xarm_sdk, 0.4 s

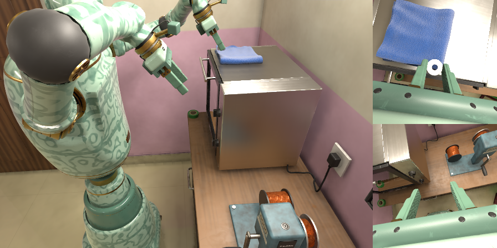R 377 -135 1258, 59 -1 -81, -2 -100 0, 61. L 537 177 1256, 51 0 -86, -1 -100 0, 29. Camera 371 -726 1557, 1 80 -60, 100 -5 -4
right.set_servo_cartesian([377.0, -135.0, 1258.2, 179.7, -36.3, -0.9])
right.set_gripper_position(469)
left.set_servo_cartesian([536.5, 177.4, 1255.9, -179.8, -30.6, -0.6])
left.set_gripper_position(223)

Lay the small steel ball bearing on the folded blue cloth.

right.set_servo_cartesian([377.1, -135.3, 1258.2, 179.7, -36.3, -0.9])
left.set_servo_cartesian([604.7, 186.0, 1237.3, -179.6, -31.4, -0.6])
left.set_gripper_position(130)
